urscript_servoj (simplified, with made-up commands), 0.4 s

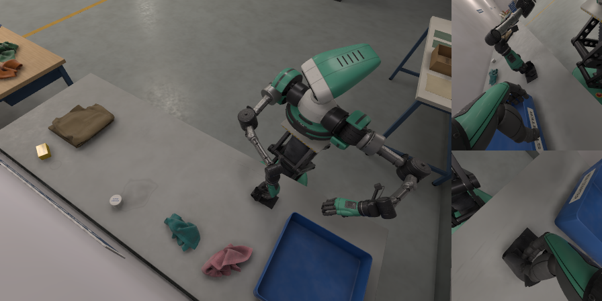R joints 82 1 -78 73 76 -92 -39, 458 87 73, 16 -48 -86, -28 81 -51, 6, tips 14 37 125, 20 57 125, 4 57 125, -13 52 122, -28 53 109. L joints 123 107 -104 114 119 -82 -57, 349 391 182, 1 0 -100, -39 92 0, 67, tips 15 -5 124, 21 -88 125, 4 -88 125, -13 -88 121, -27 -89 109. Torso joints 240. Base. Camera 991 308 1161, -41 -40 -82, -75 66 5
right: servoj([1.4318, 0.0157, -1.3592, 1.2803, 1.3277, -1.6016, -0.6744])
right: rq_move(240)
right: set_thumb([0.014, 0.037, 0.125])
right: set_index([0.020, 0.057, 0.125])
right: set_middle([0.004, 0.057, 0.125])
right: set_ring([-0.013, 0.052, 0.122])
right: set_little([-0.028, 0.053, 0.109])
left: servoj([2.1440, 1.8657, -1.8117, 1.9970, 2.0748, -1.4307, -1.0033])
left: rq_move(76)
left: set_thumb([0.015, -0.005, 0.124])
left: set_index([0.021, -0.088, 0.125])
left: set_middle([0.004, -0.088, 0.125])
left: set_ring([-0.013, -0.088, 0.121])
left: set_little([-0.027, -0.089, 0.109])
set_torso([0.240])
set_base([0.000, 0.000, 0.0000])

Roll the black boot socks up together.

right: servoj([1.4966, -0.1377, -1.5089, 1.1283, 1.3394, -1.5904, -0.6356])
right: rq_move(255)
right: set_thumb([0.016, 0.048, 0.121])
right: set_index([0.020, 0.050, 0.123])
right: set_middle([0.004, 0.053, 0.124])
left: servoj([2.1433, 1.8655, -1.8133, 1.9959, 2.0752, -1.4293, -1.0048])
left: set_index([0.021, -0.087, 0.125])
left: set_little([-0.027, -0.091, 0.109])
set_base([0.000, 0.000, 0.0001])
